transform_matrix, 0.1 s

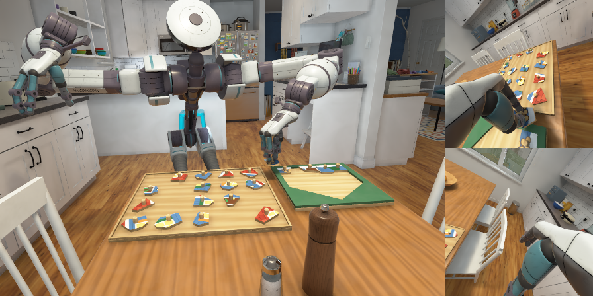R 519 -537 313, 0 0 -100, 82 -57 0, 119, tips 21 -14 152, 30 130 154, 6 130 155. L 633 161 83, 0 0 -100, -35 94 0, 0, tips 21 -43 153, 24 -70 155, 9 -56 79. Base. Camera 1424 -269 407, -91 28 -31, 30 95 -4
right matrix: 0.568 0.823 0.003 0.519 0.823 -0.568 0.005 -0.537 0.005 0.000 -1.000 0.313; gripper: 0.119; thumb: 0.021 -0.014 0.152; index: 0.030 0.130 0.154; middle: 0.006 0.130 0.155
left matrix: -0.935 -0.354 -0.003 0.633 -0.354 0.935 0.001 0.161 0.002 0.002 -1.000 0.083; gripper: 0.000; thumb: 0.021 -0.043 0.153; index: 0.024 -0.070 0.155; middle: 0.009 -0.056 0.079
base: 0.000 0.000 0.000

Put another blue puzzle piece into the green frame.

right matrix: 0.569 0.823 0.002 0.519 0.823 -0.569 0.004 -0.537 0.004 -0.001 -1.000 0.313
left matrix: -0.990 -0.142 -0.009 0.648 -0.142 0.990 0.008 0.207 0.008 0.009 -1.000 0.082; thumb: 0.023 -0.052 0.151; index: 0.025 -0.062 0.152
